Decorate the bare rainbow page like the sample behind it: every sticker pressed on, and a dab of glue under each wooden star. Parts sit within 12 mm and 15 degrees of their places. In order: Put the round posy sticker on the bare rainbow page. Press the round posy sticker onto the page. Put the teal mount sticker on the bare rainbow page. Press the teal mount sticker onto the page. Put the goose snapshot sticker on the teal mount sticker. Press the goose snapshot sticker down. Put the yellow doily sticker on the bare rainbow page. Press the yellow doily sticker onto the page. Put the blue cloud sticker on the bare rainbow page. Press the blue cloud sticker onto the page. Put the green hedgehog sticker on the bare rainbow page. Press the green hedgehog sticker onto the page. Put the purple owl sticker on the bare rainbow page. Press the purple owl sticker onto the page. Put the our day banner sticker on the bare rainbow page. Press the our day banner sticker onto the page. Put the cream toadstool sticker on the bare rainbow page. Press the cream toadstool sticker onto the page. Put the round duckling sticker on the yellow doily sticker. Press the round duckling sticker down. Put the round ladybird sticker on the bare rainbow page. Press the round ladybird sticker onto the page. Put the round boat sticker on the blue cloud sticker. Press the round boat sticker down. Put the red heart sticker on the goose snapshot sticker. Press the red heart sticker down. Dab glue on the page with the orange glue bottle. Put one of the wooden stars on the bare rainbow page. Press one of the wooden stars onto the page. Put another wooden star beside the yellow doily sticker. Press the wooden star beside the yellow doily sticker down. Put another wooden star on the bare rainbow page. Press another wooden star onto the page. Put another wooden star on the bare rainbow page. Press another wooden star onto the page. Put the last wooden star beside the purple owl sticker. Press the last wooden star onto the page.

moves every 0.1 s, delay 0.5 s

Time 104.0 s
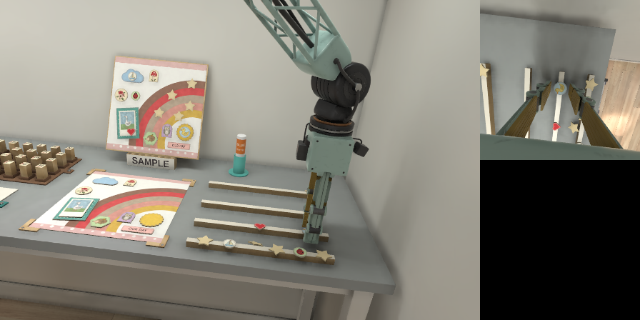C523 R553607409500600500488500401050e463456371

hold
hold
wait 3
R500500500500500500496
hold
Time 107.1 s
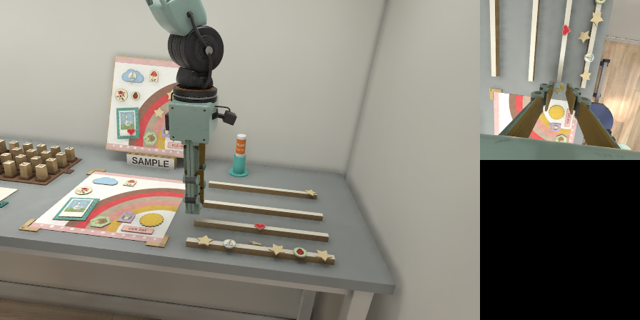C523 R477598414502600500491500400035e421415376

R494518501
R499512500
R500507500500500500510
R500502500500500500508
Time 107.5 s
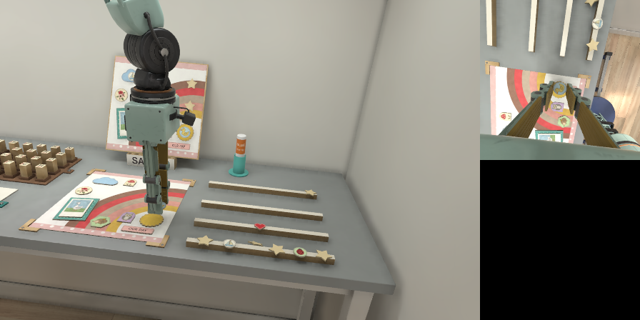C523 R458603415501600500491500400035e415414381

hold
hold
R500500500
hold
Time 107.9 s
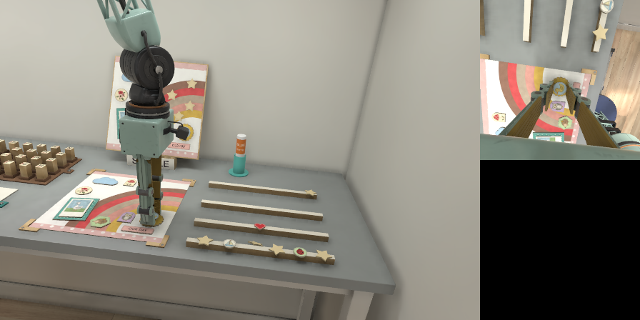C523 R457609416500600500491500400035e418417384

hold
R500497500
R500495500500500500470
R500496500
R500499500
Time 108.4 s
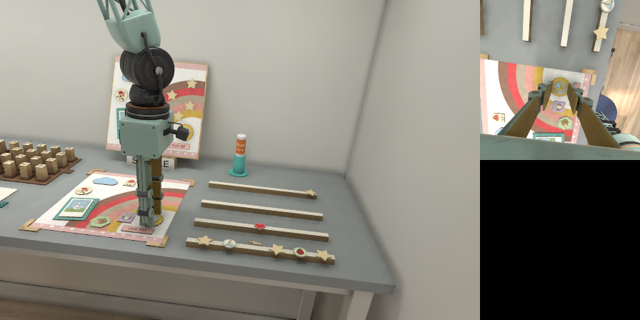C523 R457609416500600500491500400043e418417384

R500500500
hold
hold
R500501500
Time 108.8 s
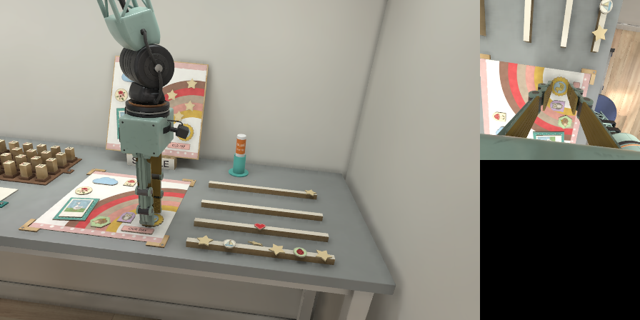C523 R457607416500600500491500400031e417416384

R500506500
R500511500
R500509500
hold
hold
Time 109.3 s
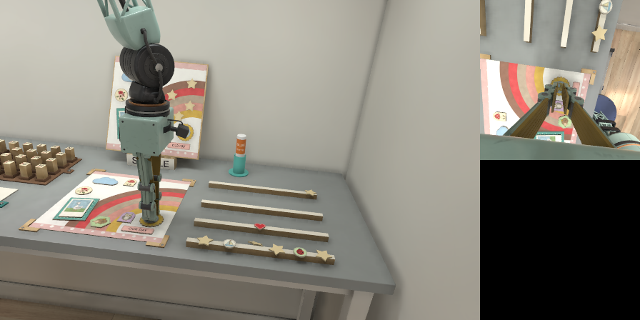C523 R457607416500600500491500400013e417416384

R500498500
R501487500
R507476497
R515472494500500500531
R530479490
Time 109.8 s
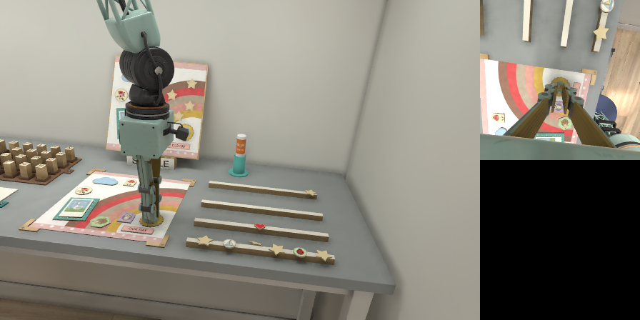C523 R457609416500600500491500400013e418417384

R543487486500500500500
R549495484
R549499483
R551501483
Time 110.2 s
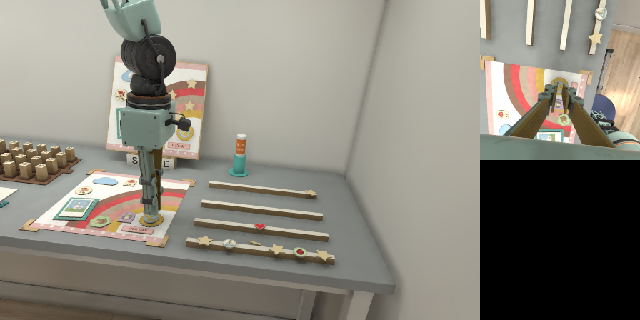C523 R460600414500600500492500400014e414413379

R551500483
R550500483
R550500483
R550501483
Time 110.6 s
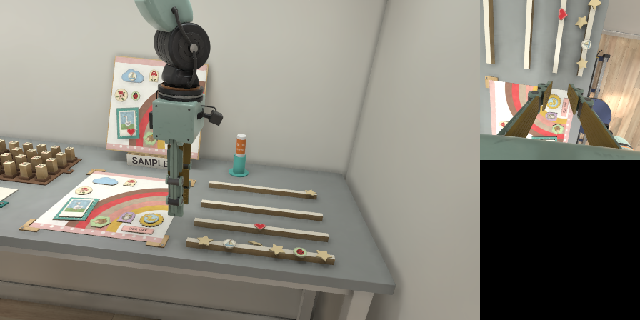C523 R480597409499600500492500400044e423415372

R550501483
R550501483
R551501483
R551501483
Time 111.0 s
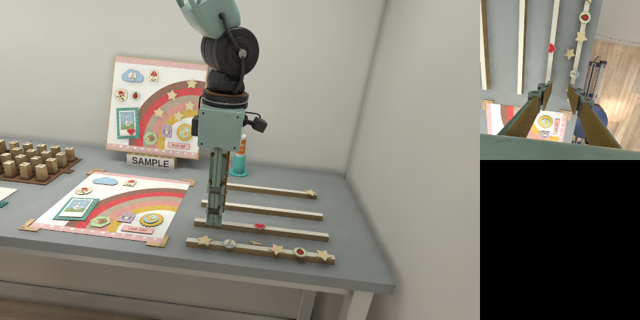C523 R502597402498600500492500400044e435422367

R548502484
R540506487
R530510490
R518513494
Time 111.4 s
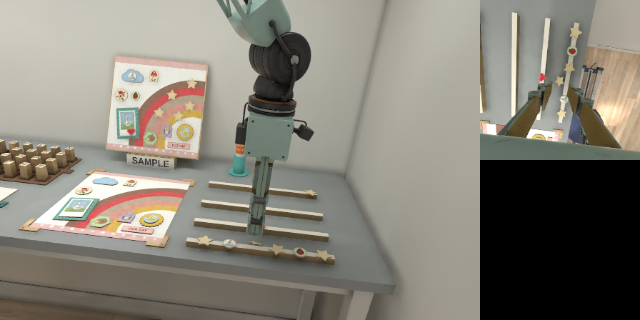C523 R524597395498600500492500400044e446431363

R508512499
R501508501
hold
hold
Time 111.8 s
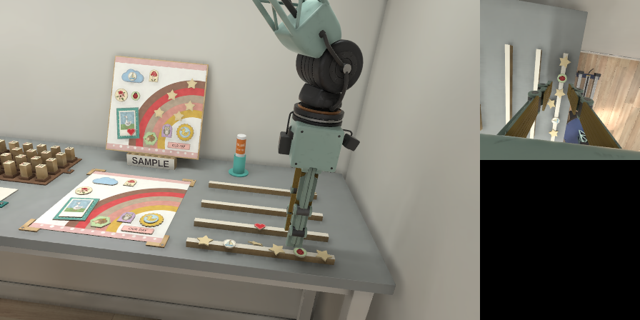C523 R542599390498600500491500400044e456441359

hold
R500508500
R499515500500501500500
R500514500
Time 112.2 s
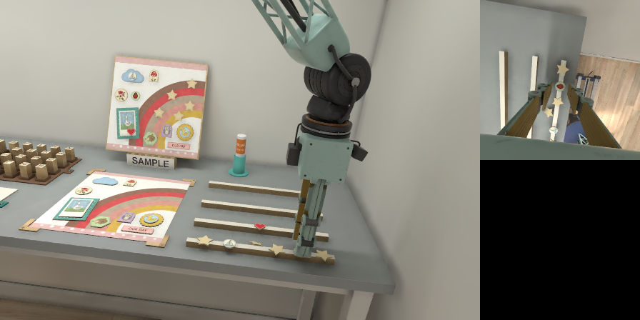C523 R544603389499600500492500400044e458443360

R500506500
hold
hold
hold
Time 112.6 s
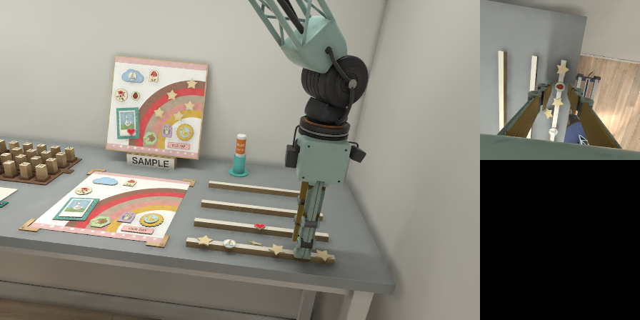C523 R543606389500600500491500400044e459444360

R500500500500500500481
hold
hold
hold
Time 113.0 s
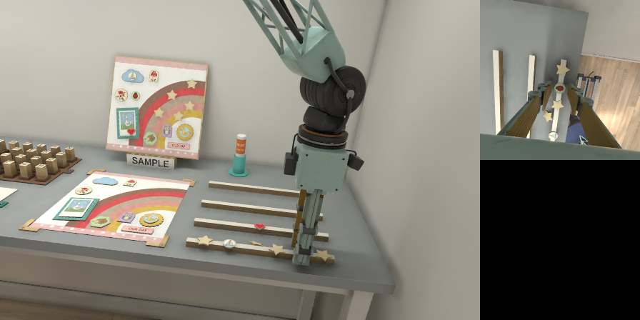C523 R543607389500600500491500400044e459445360

hold
hold
hold
R500500500500500500495
hold
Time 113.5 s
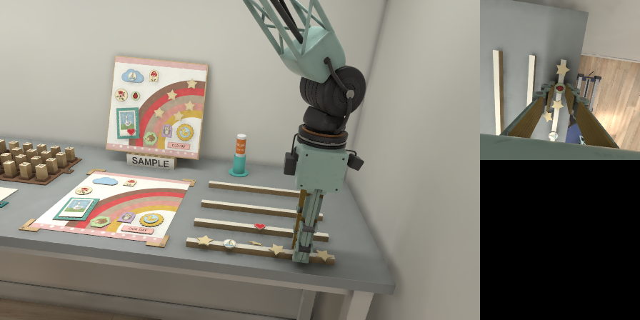C523 R543607389500600500491500400029e459445360

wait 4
R500491500
R499482501
R490478505
R478481511
R465487516
R456493520
R452499522
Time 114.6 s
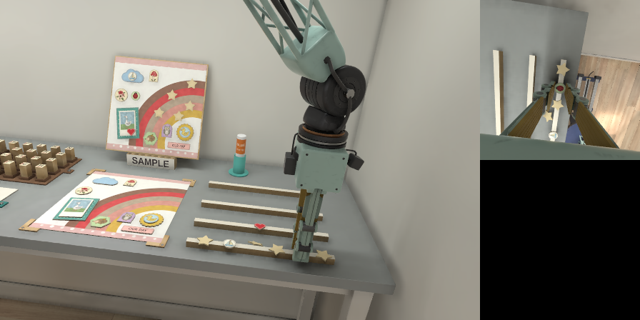C523 R543605389500600500491500400028e458443360

R452500523
R452500523500499502500
R452500522
R452500522
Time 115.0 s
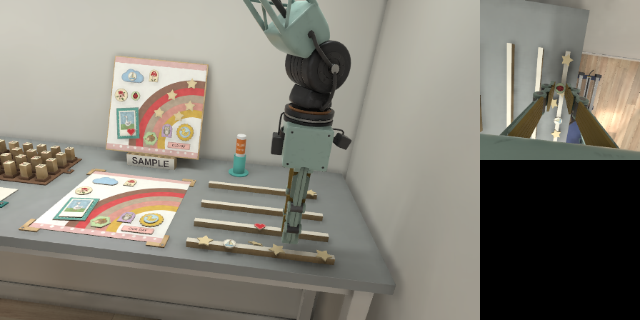C523 R532598394501600500491500400028e448433363

R452500522
R451500522
R452500523
R452500523
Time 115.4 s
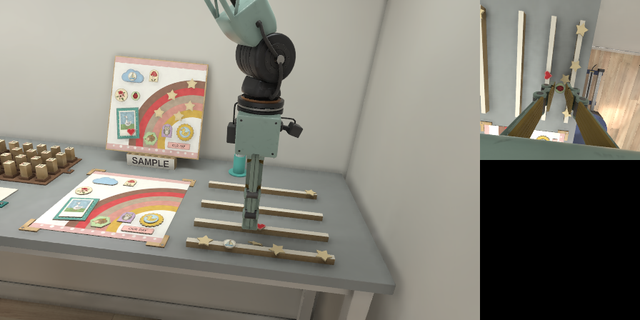C523 R510598404502600500491500400028e437425369

R452501522
R452500522
R452500523
R452500523
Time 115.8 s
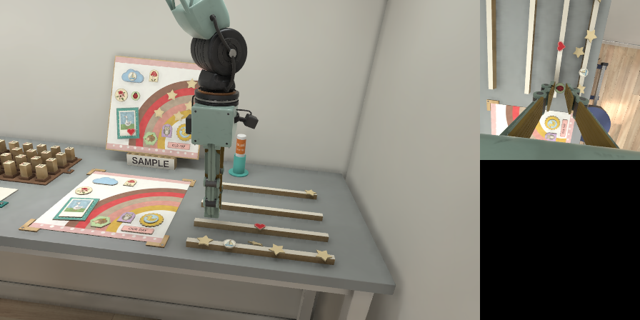C523 R489598413502600500491500400028e425418376

R452500523
R452500523
R452501523
R452500523
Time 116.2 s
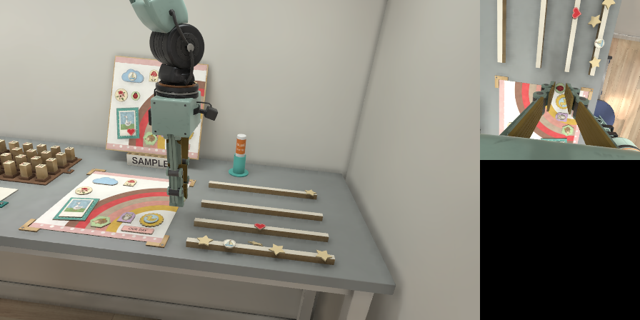C523 R467598422502600500491500400028e414414383

R453501523501499502500
R452503522
R454508522
R463516518
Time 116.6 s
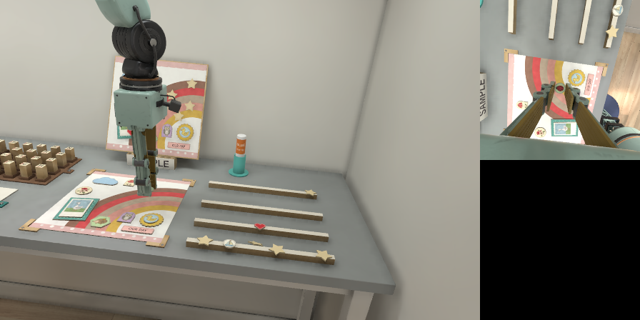C523 R446598431502600499491500400028e402411390

R475523512
R487523507
R495518503
R500512501
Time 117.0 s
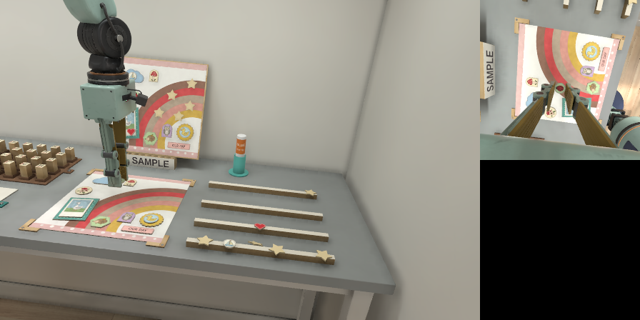C523 R424599440502600500492500400028e390409397

R500507500500500501510
R500503500500500500508
hold
hold
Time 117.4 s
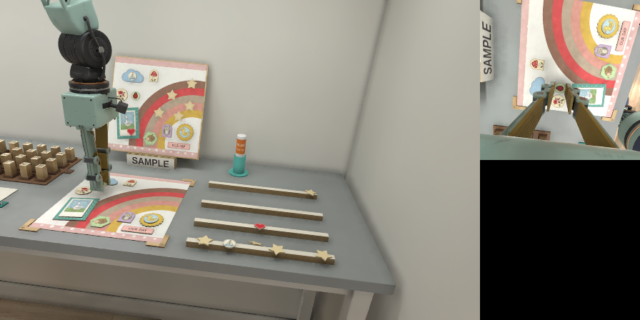C523 R414607445501600500492500400028e389415406

hold
hold
R500497500
R500494500500500500490
